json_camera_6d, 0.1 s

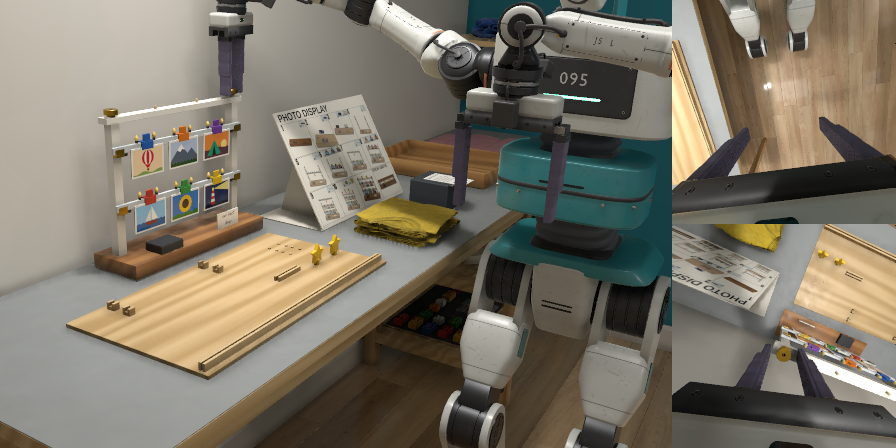R -236 -305 1671, -5 95 32, -31 29 -90, 48. L 249 -28 1101, -3 95 31, 85 19 -49, 128. Base. Camera 574, 3 -95 -31
{"right": {"position": [-0.236, -0.305, 1.671], "rotation": [0.948, 0.146, -0.282, -0.313, 0.291, -0.904], "gripper": 0.048}, "left": {"position": [0.249, -0.028, 1.101], "rotation": [0.527, -0.251, 0.812, 0.849, 0.192, -0.492], "gripper": 0.128}, "base": [0.000, 0.000, 0.000]}

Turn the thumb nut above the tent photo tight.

{"right": {"position": [-0.236, -0.304, 1.672], "rotation": [0.958, 0.133, -0.256, -0.285, 0.301, -0.910], "gripper": 0.048}, "left": {"position": [0.249, -0.028, 1.101], "rotation": [0.528, -0.251, 0.812, 0.849, 0.192, -0.492], "gripper": 0.128}, "base": [0.000, 0.000, 0.000]}
